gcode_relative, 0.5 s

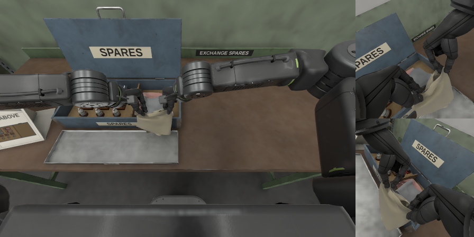R 429 38 172, -13 17 -98, 91 42 -5, 0, tips 13 27 105, 20 40 105, 6 39 105, -8 36 47, -18 35 43. L 423 122 172, -9 -25 -96, -99 14 5, 0, tips 12 -26 105, 20 -38 104, 7 -39 106, -8 -36 47, -18 -35 42. Base. Head 0 55. Camera 126 1 548, 57 0 -82, 0 -100 0

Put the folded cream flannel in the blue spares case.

T1 G91 G1 X33.4 Y-2.5 Z-11.2
T2 G91 G1 X32.6 Y-2.5 Z-11.3 A0.0 B0.0 C0.0 S0.0
